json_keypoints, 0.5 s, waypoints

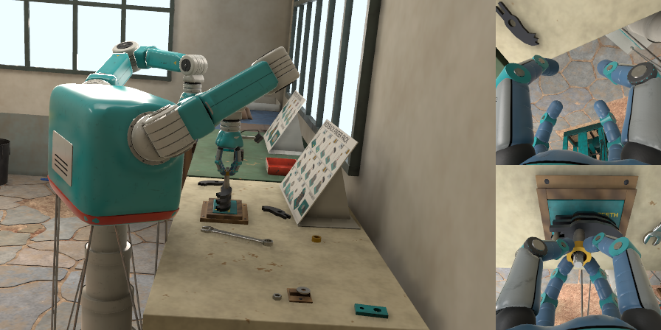R 369 9 135, 2 1 -100, -97 -26 -2, 18, tips 0 -15 123, 16 0 122, 0 16 123, -16 0 123. L 352 243 216, 0 0 -100, -16 -99 0, 58, tips 0 35 123, 36 0 123, 0 -36 123, -36 0 123. Base. Camera -467 -1390 549, 53 82 -23, 85 -53 8
{"right": {"points": [366.2, 7.5, 255.2, 387.1, 14.0, 135.7, 350.3, 4.1, 134.8], "thumb": [0.0, -15.1, 122.5], "index": [16.1, 0.0, 122.1], "middle": [0.0, 16.4, 122.5], "ring": [-15.5, 0.0, 122.5]}, "left": {"points": [352.2, 243.4, 336.2, 345.6, 204.7, 216.3, 357.9, 281.7, 216.2], "thumb": [0.0, 35.1, 122.8], "index": [35.6, 0.0, 122.7], "middle": [0.0, -36.4, 122.9], "ring": [-36.0, 0.0, 123.2]}, "base": [0.0, 0.0, 0.000]}

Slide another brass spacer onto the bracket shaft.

{"right": {"points": [368.4, 7.7, 217.2, 381.2, 12.4, 97.4, 358.5, 6.4, 97.1], "thumb": [0.0, 2.3, 112.8], "index": [-7.4, 0.0, 107.8], "middle": [0.0, -8.4, 107.2], "ring": [9.3, 0.0, 107.4]}, "left": {"points": [352.5, 243.3, 336.6, 346.0, 204.7, 216.7, 358.3, 281.7, 216.6], "thumb": [0.0, 35.7, 122.7], "index": [35.2, 0.0, 122.6], "middle": [0.0, -36.7, 122.8], "ring": [-35.9, 0.0, 123.3]}, "base": [-0.5, 0.0, 0.000]}
